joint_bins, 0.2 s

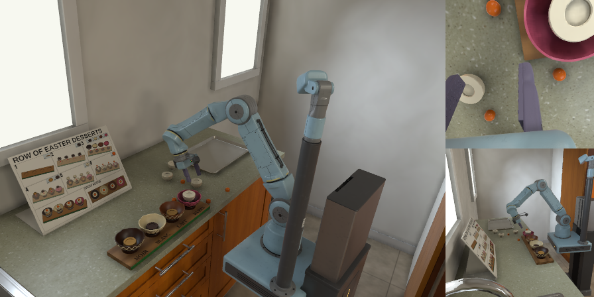R joints -4 31 11 99 -30 91 -18, 481 99 105, -42 -7 -90, -14 99 -1, 61. Torso joints 511. Base. Camera -422 1034 884, 56 -71 -43, -76 -64 7

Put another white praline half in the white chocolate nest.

137 136 124 120 127 127 120 215 128 128 128 128
